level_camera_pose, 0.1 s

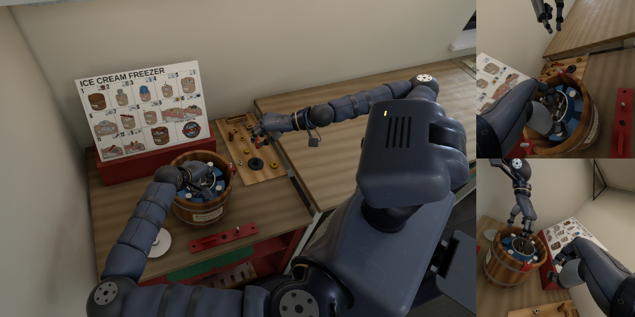R 113 760 679, -43 90 3, -90 -43 7, 6, tips 15 32 125, 15 62 126, 6 44 74, -10 40 66, -22 39 59. L -67 842 551, 7 99 8, -43 10 -90, 49, tips 15 -16 125, 23 -80 126, 6 -79 125, -10 -40 66, -21 -39 60. Base. Camera 1063, 5 78 62, 100 -6 0
R528690420457590503410457507006t500500500i500500500m500500500r500500500l500500500 L483711388507599508457510410049t500500500i500500500m500500500r500500500l500500500 B500500500

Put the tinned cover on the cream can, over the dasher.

R528690420457590504410457507006 L472711380504600507469508405042t500497500i500505500m500505500
